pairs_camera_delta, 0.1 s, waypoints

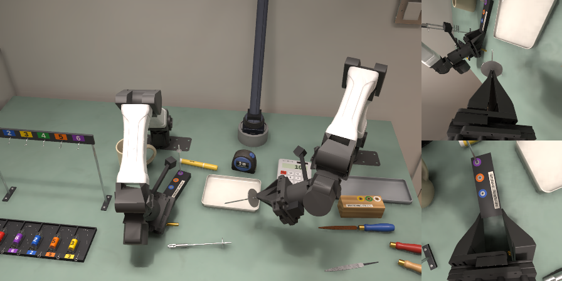R -123 165 1177, 22 30 93, 92 26 -30, 40. L 124 135 1038, -80 35 49, 57 70 43, 2. Camera 891, 0 -77 -64

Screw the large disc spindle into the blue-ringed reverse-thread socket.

R: position x=+0 y=-4 z=+0 rotation rx=-0.5 ry=-0.5 rz=+0.1 grip=-10 | L: position x=+0 y=-1 z=+0 rotation rx=+0.9 ry=-0.2 rz=+0.2 grip=-2
